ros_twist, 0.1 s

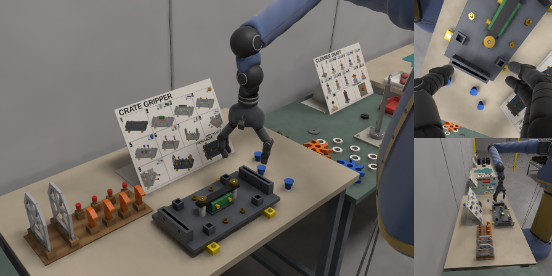R 536 -339 173, 1 0 -100, 100 -3 1, 100, tips 0 -66 177, 15 56 178, -15 56 178. Base. Camera 273 826 919, 27 -82 -50, -95 -32 1

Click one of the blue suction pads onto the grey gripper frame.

twist: {linear: {x: -0.014, y: -0.089, z: -0.026}, angular: {x: 0.00, y: 0.00, z: 0.00}}
gripper: {position: 0.082}
thumb: {thumb_x: 0.000, thumb_y: 0.024, thumb_z: 0.000}
index: {index_x: 0.000, index_y: -0.037, index_z: 0.000}
middle: {middle_x: 0.000, middle_y: -0.042, middle_z: 0.000}
cmd_vel: {linear: {x: 0.000, y: 0.000}, angular: {z: 0.00}}
